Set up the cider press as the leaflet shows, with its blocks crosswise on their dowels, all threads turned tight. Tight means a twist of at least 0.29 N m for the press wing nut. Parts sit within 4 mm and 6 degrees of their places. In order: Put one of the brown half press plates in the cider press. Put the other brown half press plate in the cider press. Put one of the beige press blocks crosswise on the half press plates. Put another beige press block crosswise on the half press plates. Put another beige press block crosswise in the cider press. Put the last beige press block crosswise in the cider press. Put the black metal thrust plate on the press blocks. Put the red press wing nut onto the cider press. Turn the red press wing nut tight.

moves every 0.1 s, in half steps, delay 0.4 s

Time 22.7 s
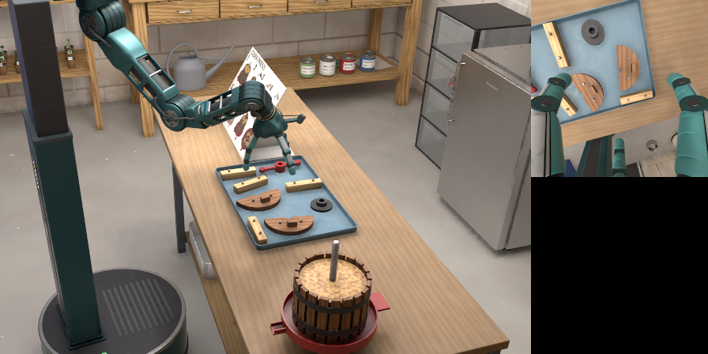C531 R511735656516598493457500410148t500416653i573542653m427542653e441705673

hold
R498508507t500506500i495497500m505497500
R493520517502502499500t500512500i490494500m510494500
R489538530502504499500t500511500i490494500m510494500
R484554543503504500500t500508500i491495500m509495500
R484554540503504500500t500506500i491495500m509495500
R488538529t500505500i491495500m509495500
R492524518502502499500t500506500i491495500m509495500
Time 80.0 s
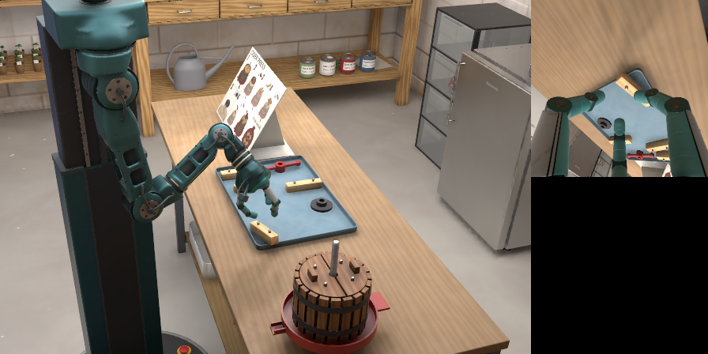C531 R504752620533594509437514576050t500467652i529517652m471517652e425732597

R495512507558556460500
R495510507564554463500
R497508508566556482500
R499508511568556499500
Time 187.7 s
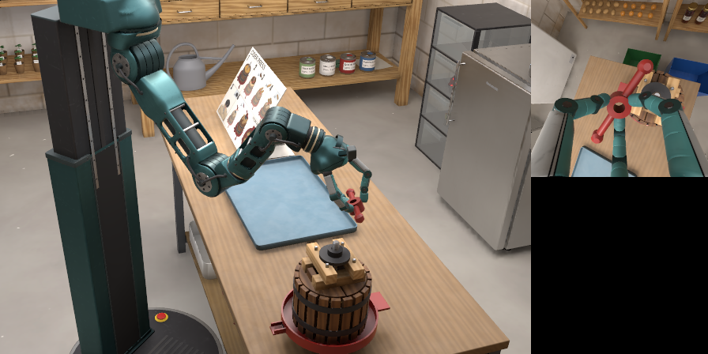C531 R553699550548583471412546486029t500476651i520511650m481511651e473708591

R496500495500500506500i483483488m514489492
R491502489502498511500i483483488m514489492
R486506478504498520500i483483488m514489492
R482508470504498526500i483483488m514489492
R480510465508496530500i483483488m514489492
R477512464509496532500i483483488m514490492
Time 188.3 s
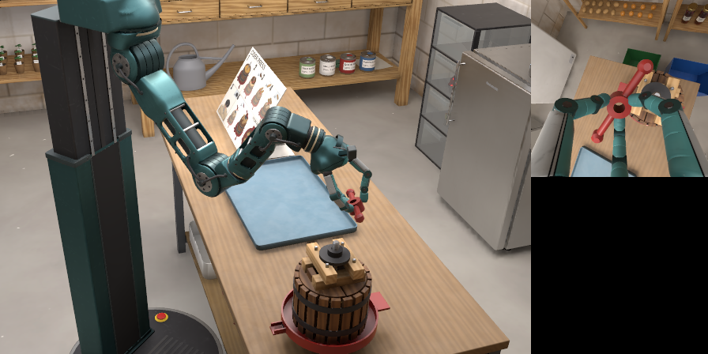C531 R552700550547584471412545486029t500476651i520511650m481511651e473707591

R478514466508496530500i483483488m514490492
R481516472508496528500t501517492i483483487m514490492
R486516478507496520500t501517492i483483487m514490492
R488516484506498513500t501517492i483482487m514490492
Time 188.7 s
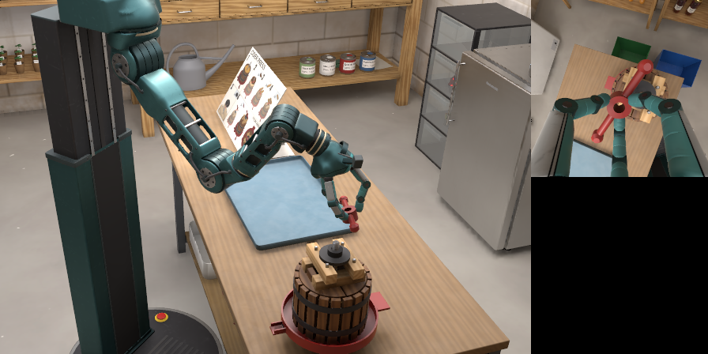C531 R549702545532592476405529485029t500476651i520511650m481511651e477701585

R491512489504498507500t501517492i483482488m514490492
R495506494501500504500t501517492i483482487m514490492
R499502498500500503500t501517492i483482487m513490492
R500500500t501517492i483482487m513490492
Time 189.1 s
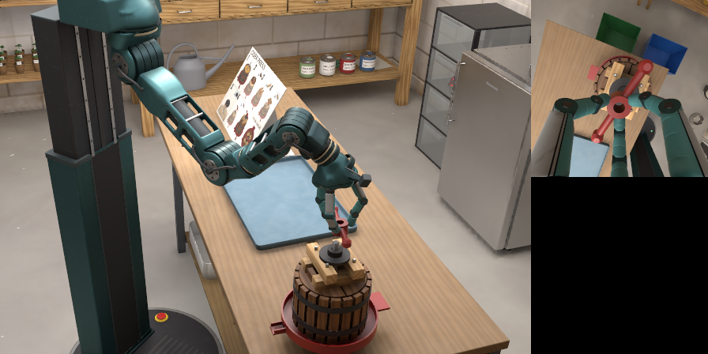C531 R544706538514597482402511483029t500476651i520511650m481511651e479692579

Rt501517492i483482487m513490492
Rt501517492i483482487m513490492
Ri483482487m513490492
Rt501518492i483482487m513490492
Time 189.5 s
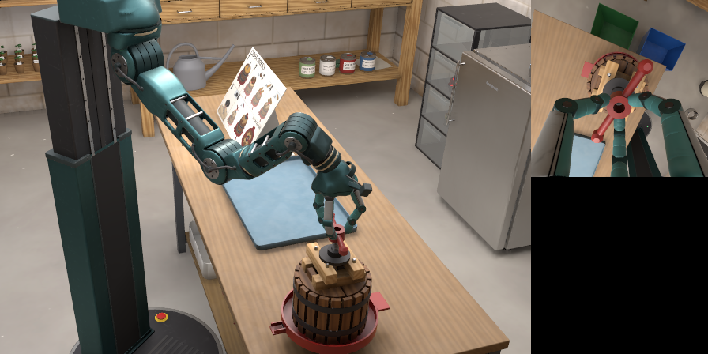C531 R543708537509598484402506483029t500476651i520511650m481511651e479691578

Rt501518492i483482487m513490492
Rt501517492i483482487m513490493
Rt501517492i483482487m513490493
R498500501501500502500t501517492i483482487m513490493
R498504501t501517492i483482487m513490493
R500504500503500500500t501517492i483482487m513490493
R500504500503500500500t501517492i483482487m512490493
R500504500t501517492i483481487m512490493
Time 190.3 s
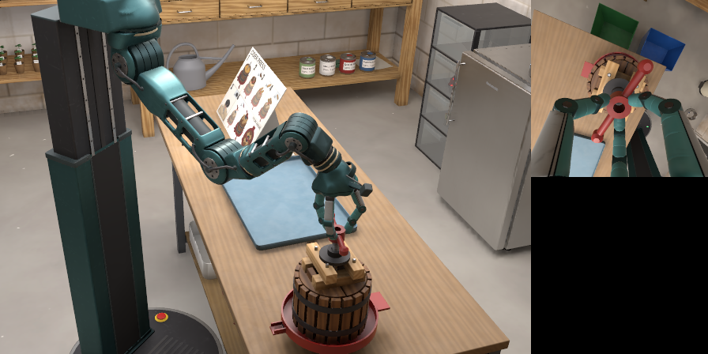C531 R543709537509598484402506483029t500476651i520511650m481511651e479691578

R500506500t501517492i483481487m512490493
R498508501t501517492i483481487m512490493
R498508501t501517492i483481487m512490493
R498506501t501517492i483481487m512490493
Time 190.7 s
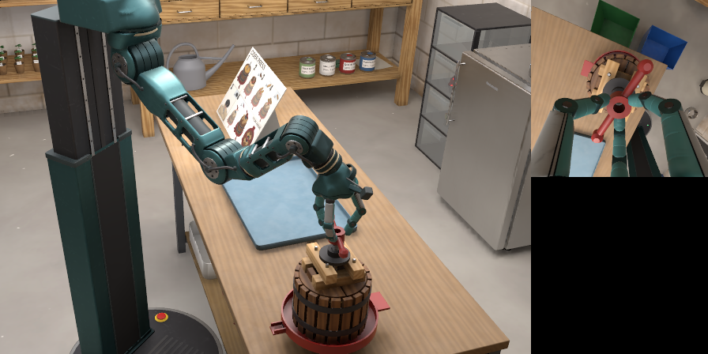C531 R543710537508599486402506483029t500476651i520511650m481511651e479691578

R498498501t501517492i483481487m512490493
Rt501517492i483481487m511490493
Rt501518492i483481487m511490494
Rt501517493i484481488m511490494
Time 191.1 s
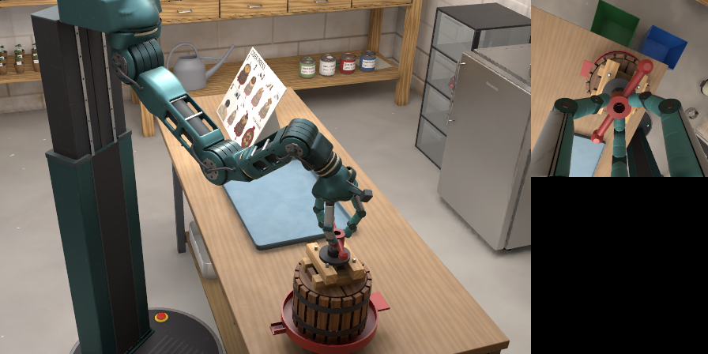C531 R543711537509599486402506483029t500476651i520511650m481511651e479691578

Rt501517493i484481488m511490494
Rt501517492i484481487m511490494
Rt501518492i483481487m511490494
R498498501500510500500t501518492i484481487m511490494
R500500500500524500500t501518492i484481487m511490494
R501500502498532501500t501517492i483481487m511490494
R500500503498532501500i484481488m511490494
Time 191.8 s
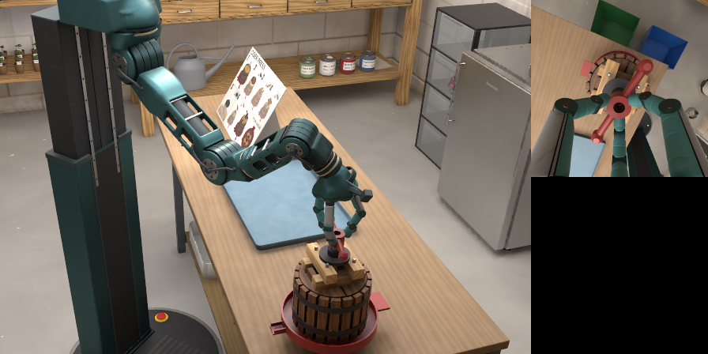C531 R543711537508599486402506483029t500476651i520511650m481511651e479691578

R501500502500532500500t501518492i484481488m511490494
R501500502500534500500t501517492i484481487m511490494
R501500502500534500500t501517492i484481487m511490494
R501500502500532500500t501517492i484481487m511490494
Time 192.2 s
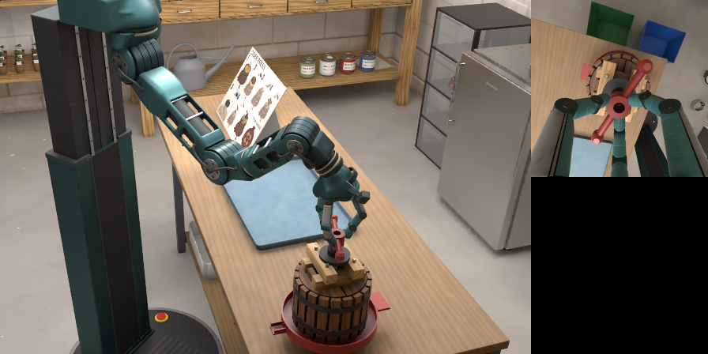C531 R543711537506599485400506497029t500476651i520511650m481511651e480692580

R501500502498532501500t501517493i484481488m510490494
R501500502498532501500t501517492i484481487m510490494
R501496502499522498500t501517492i484481487m510490494
R500490500t501517492i484481487m510490494
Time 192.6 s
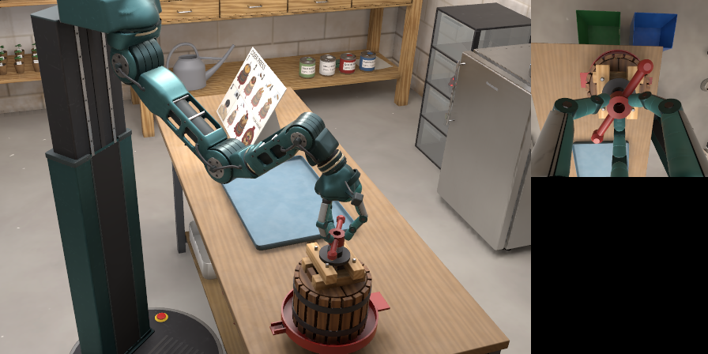C531 R543711537502599484402506521029t500476651i520511650m481511651e481693582

Rt501517492i484481488m510490494
R500490500498500501500t501517492i484481487m510490494
Rt501517492i484481487m510490494
Rt501517492i484481487m510490494
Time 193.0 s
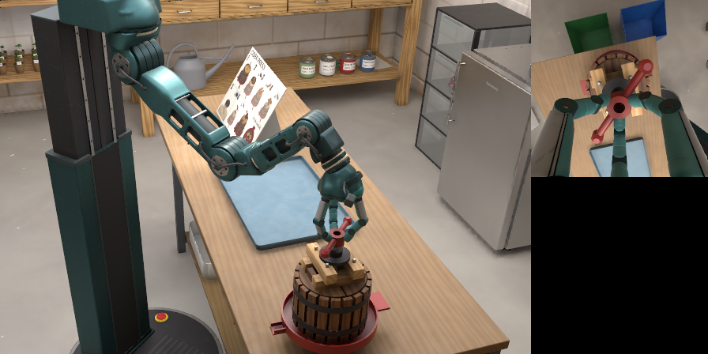C531 R543711537499599484409506541029t500476651i520511650m481511651e483692585

Rt501515493i486484490m509492495
Rt500506497i494493496m504496498
Rt500499500i501500500m499500500
R498492501t500499500
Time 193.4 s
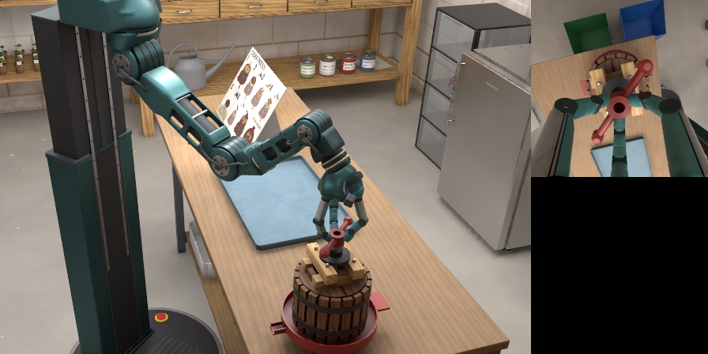C531 R543711537498599484409505542029t500476651i520511650m481511651e483692585

Rt500499500i501501500m499501500
Rt500498500i502501500m499501500
Rt500496500i504502500m496502500
Rt500489500i510506501m489506500
Rt500484501i515509502m484509501
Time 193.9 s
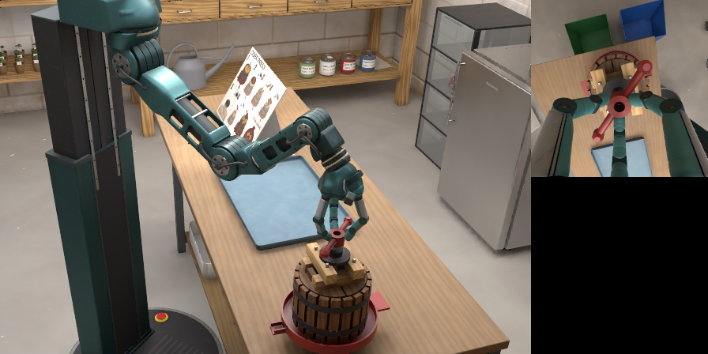C531 R543710537499599484409506542033t500474651i521512651m479512652e484692585

Rt500482501i517510502m482510501
Rt500482501i518510501m483510501
Rt500482500i517510500m483510500
Rt500482500i517510500m484509500
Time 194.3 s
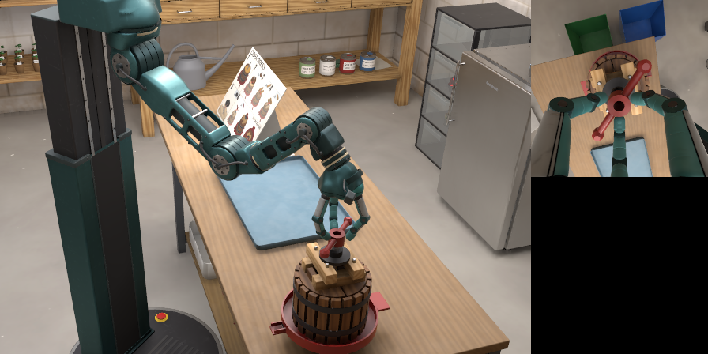C531 R543710537499599484409506542044t500468651i526515651m475514652e484692585

Rt500484500i516509500m484509500
Rt500483500i515509500m485509500
Rt500482500i514508500m488507500
Rt500489500i510506499m489507499
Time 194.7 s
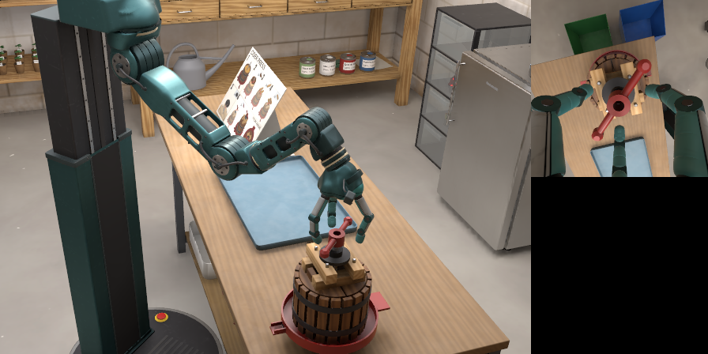C531 R543710537498599484409505542092t500445653i547527653m454527653e484692585

hold
Rt500497499
hold
R500494500t500499500
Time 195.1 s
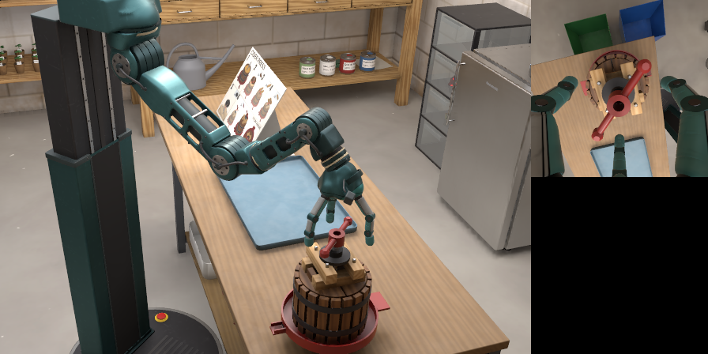C531 R543710537498599484409505542139t500421653i568539653m434538653e484692585

R500478500t500501500
R503464500499498498500
R506460498497492497500
R510464496493482495500
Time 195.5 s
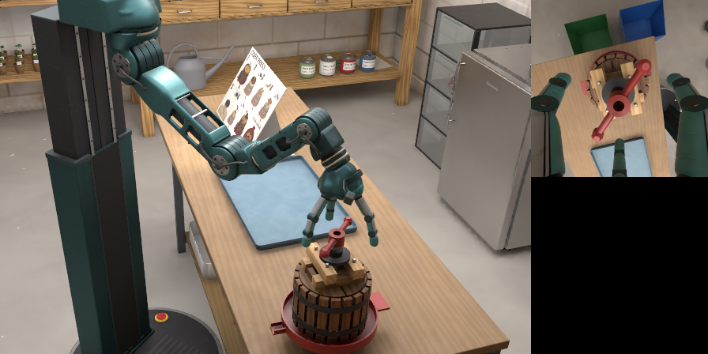C531 R543710537498599484409505542148t500415652i572542653m427542652e484692585

R513474494491474492500
R516484494489470491500
R517486496489468491500
R519488497489466491500
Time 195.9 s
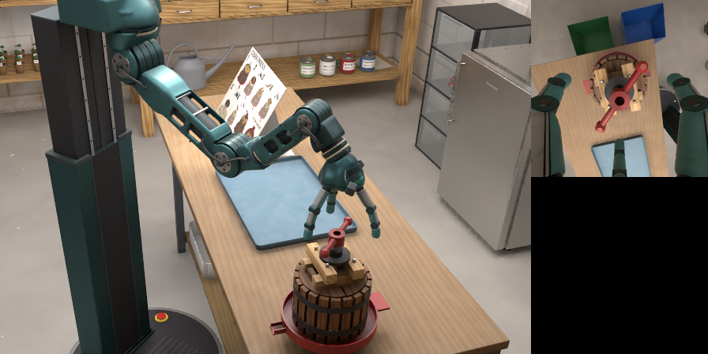C531 R544704537500598483408507539148t500416652i572542653m427542652e485689584

R517490498488466489500
R516490500488468489500
R514490501489468491500
R514492501489466491500
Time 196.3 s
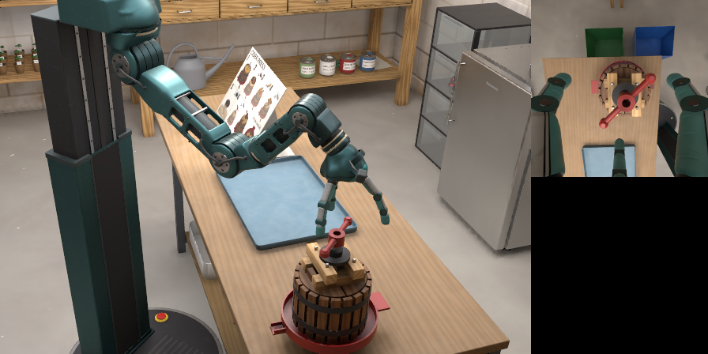C531 R548699535510597476403515518148t500416652i572542653m427542652e484689582

R513494502488466489500
R510504502489470491500
R508524503491474492500
R513534502495480494500
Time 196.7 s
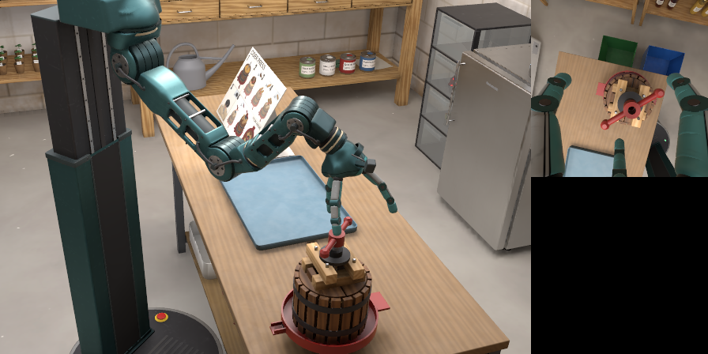C531 R551697535523593472403522493148t500416652i572542653m427542652e482691581

R525522502
R539506496
R551500485
R555500466
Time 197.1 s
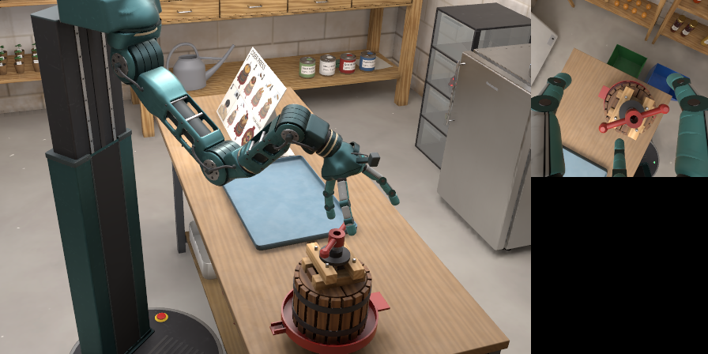C531 R554698536536589471409526469148t500416652i572542653m427542652e479694580

R548500442499500498500
R528502423
R496502413m503498502
R464502422m504498502
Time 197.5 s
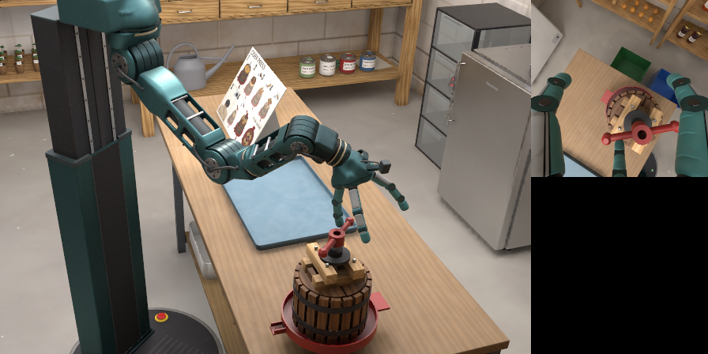C531 R561701534538588472410527465148t500416652i572542653m425543651e481690580

R436502442m504498502
R421502470
R417502505
R426502537
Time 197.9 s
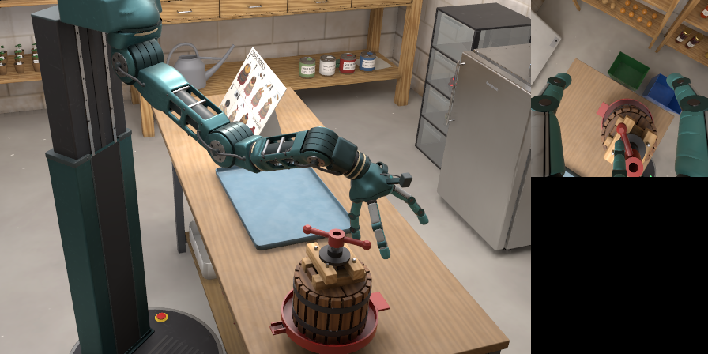C531 R568701520538588472410527465148t500416652i572542653m425543652e483676572

R446502566m498501499
R473502582m496502498
R508502586
R540502574m495503498
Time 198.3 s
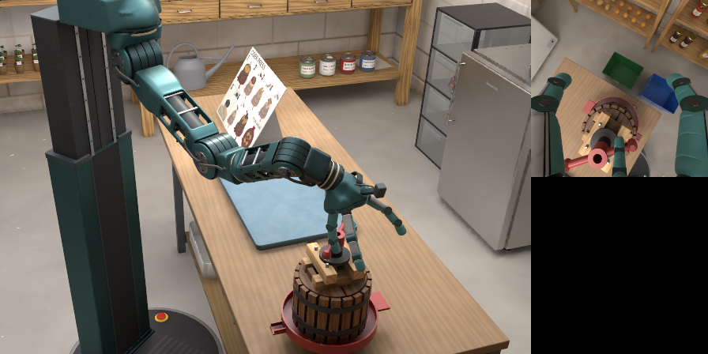C531 R553701513539588471411528465148t500416652i572542653m430540654e475684568

R567502553m495503498
R580502526
R584500490
R574502460
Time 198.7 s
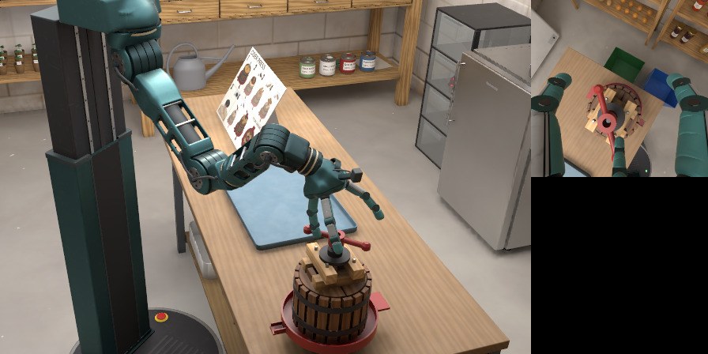C531 R546702528539588471411528465148t500416652i572542653m430541654e472697576

R550500433m502499501
R520500419m503498501
R486500414m505497502
R456500425m505497502
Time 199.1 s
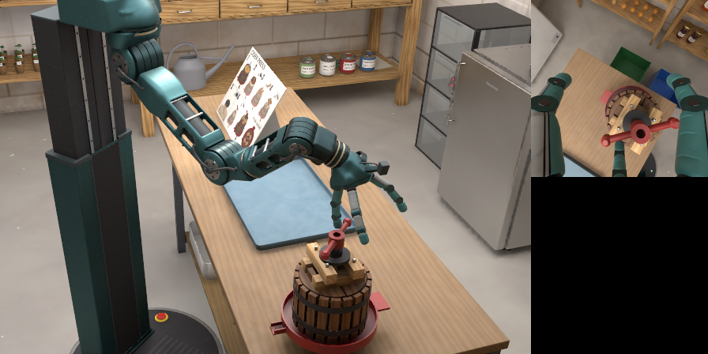C531 R562702534538588472410527465148t500416652i572542653m423544651e481691579

R430500447
R418500479m503498501
R417502514
R430502545
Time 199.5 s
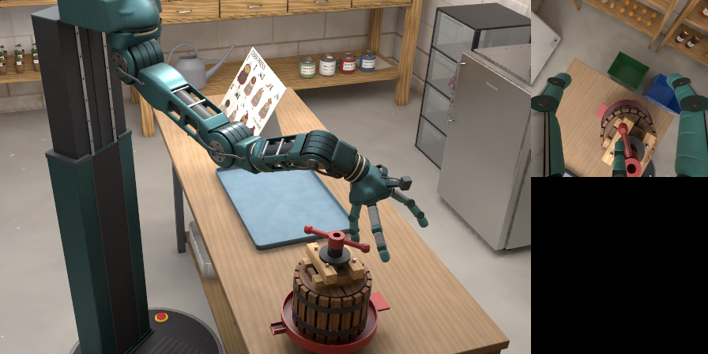C531 R567703519537588472410527465148t500415652i572542653m424544651e483676572

R454504572m498501499
R483504584m495503499
R518504585m494503498
R547502570m495503498
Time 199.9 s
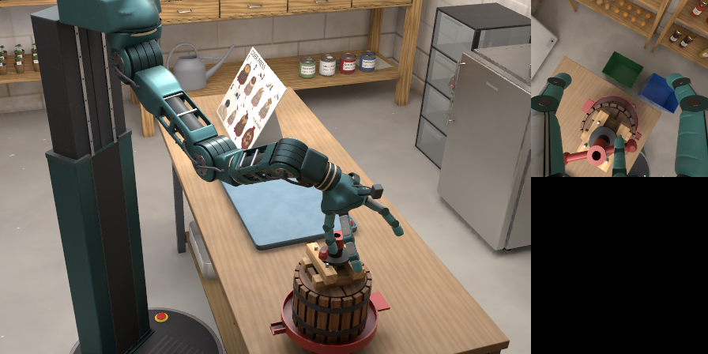C531 R551702514539588471411528465148t500416652i572542652m431540653e474685569

R572502546m496502498
R583502516
R582500482
R569500451
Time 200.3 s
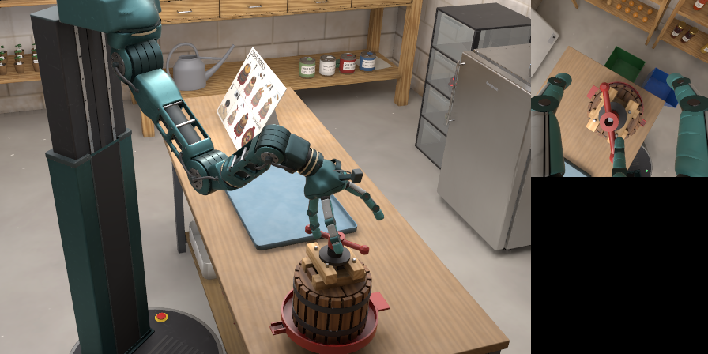C531 R547703529539588471411528465148t500416652i572542652m429541653e472698577

R543500428m502499501
R512500416m503498502
R476500415m504498502
R453500430m505497503
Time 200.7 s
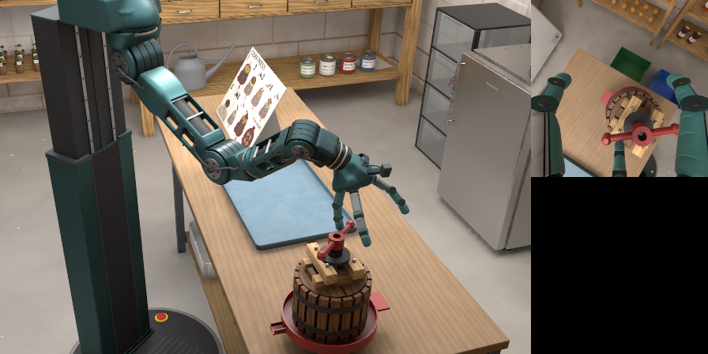C531 R563703534537588472410527465148t500416652i572542652m423544651e481690579

R442500455
R449500478m503498502
R465502493
R482502500
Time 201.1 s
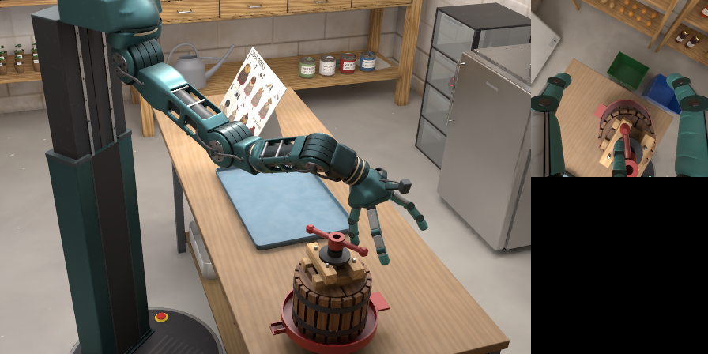C531 R566703518538588472410527465148t500415652i572542652m424544651e483676571

Rm499501499
R497500500m498501498
Rm497502498
Rm496502498
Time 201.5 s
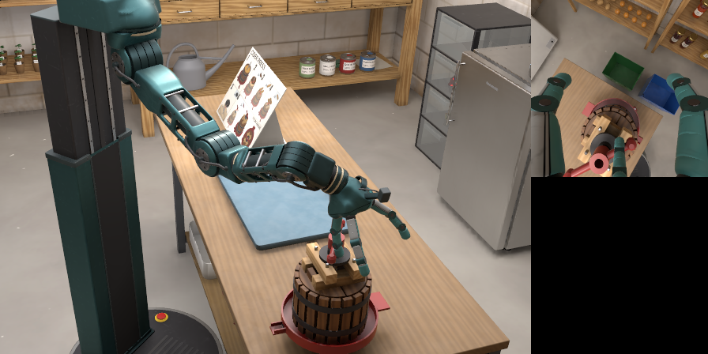C531 R556703511538588472411528465148t500416652i572542652m430541654e477680568

R494502502m496502498
R480506507m496502498
R465508517500500503500m496503498
R455506531m495503498
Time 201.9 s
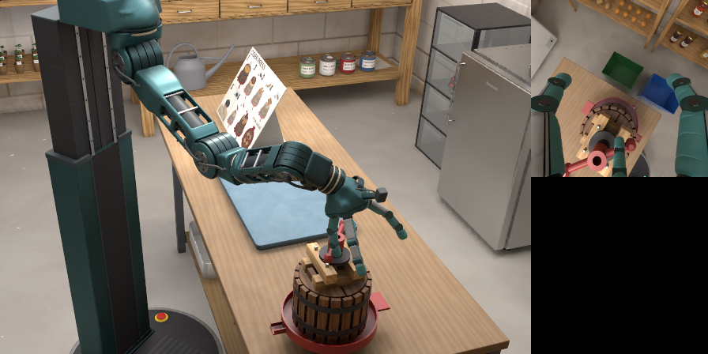C531 R555703511538588472411528465148t500416652i572542652m430540654e476681568

R457504548
R471502567
R496500581
R527502580
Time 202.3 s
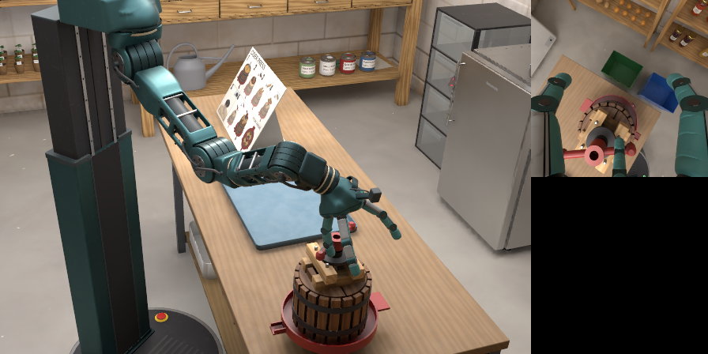C531 R551704513538588471410527465148t500416652i572542652m429541653e474686569

R555502566
R577500539
R583500507
R577500473m501499501
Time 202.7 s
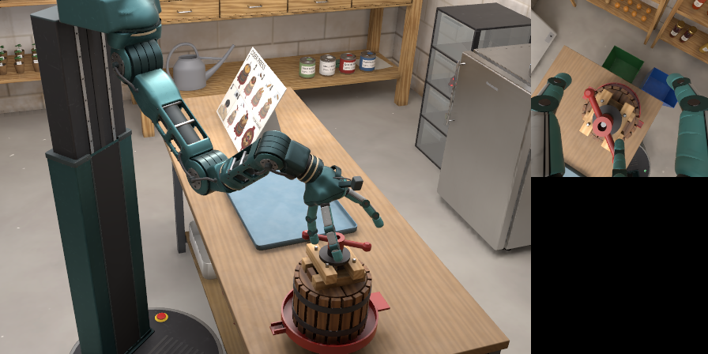C531 R545705526538588471410527465148t500416652i572542652m426543652e471697576

R561500445m502499502
R537500423m504498502
R506500415m506497503
R470500417m507496503
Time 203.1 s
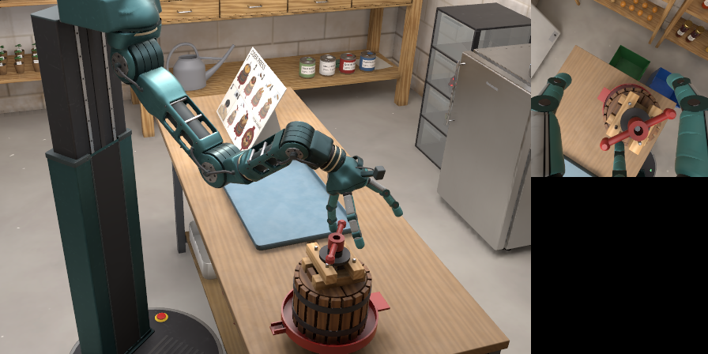C531 R560705535537589472410526465148t500416652i572542652m423544651e479694581

R444500435
R422500462m504498501
R417502496
R423502530
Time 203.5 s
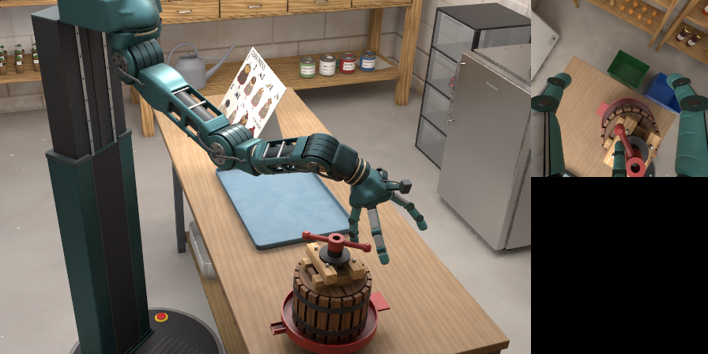C531 R568706521536589472410526465148t500416652i572542652m424544651e484677573

R439502558m498501499
R466502577m496502499
R496502583m495503498
R522502574m495503498
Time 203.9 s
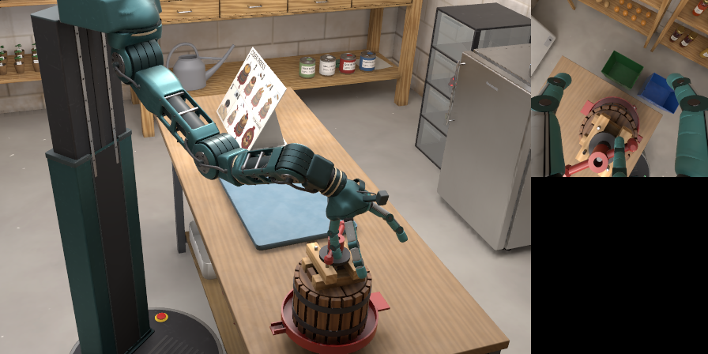C531 R554706512538588471410527465148t500416652i572542652m431540654e475684569

R536502556m495503498
R539502535
R535500520
R529500512
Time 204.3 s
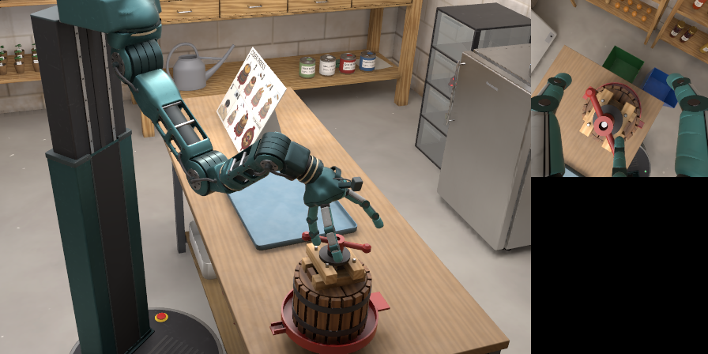C531 R546706526538588471410527465148t500416652i572542652m430541654e471698576

R524498506
R521500503m502499501
R518500500
R516500500m504498501
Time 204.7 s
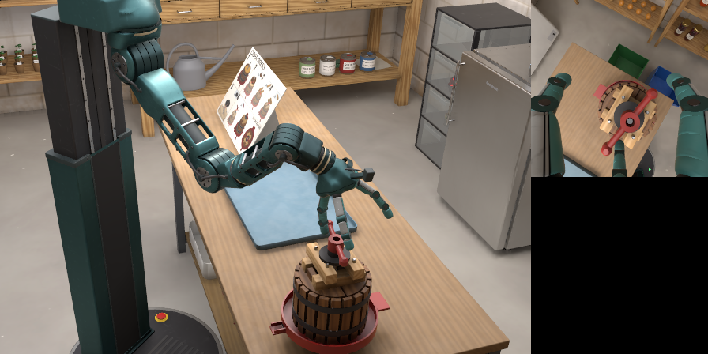C531 R553706535537588471410526465148t500416652i572542652m425543652e475698581

R514498498m505497502
R514500498m506496503
R516500500m508496504
R513498499m509495504
